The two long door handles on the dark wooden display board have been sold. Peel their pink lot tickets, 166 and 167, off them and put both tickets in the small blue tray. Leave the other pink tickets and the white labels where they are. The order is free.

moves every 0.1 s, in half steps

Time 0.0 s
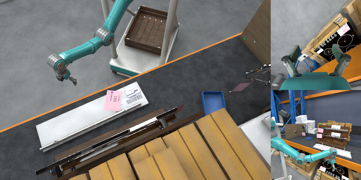C564 R387792410500600500594500465096

R501496502
R504488498496500502500
R509474491490502507500
R518452482482504513500
R526430476475506517500
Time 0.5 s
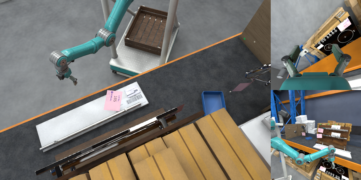C564 R389785407493599490593503463096

R540416472473506518500
R550412471475508517500
R560416468477508516500
R569422464478506515500
R579430462481506511500
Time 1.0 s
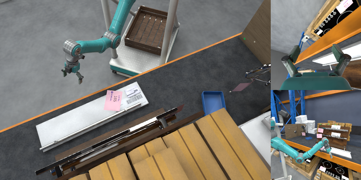C564 R405763398477592469589508456096

R585438461485508510500
R587444460486508509500
R589448459488506508500
R592450460490506507500
R594452461489506505500
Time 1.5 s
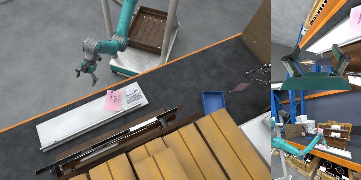C564 R430748387467586461585509449096

R595454463489506505500
R596454464489506505500
R596454464489506505500
R595454467491506504500
R596456469491506504500
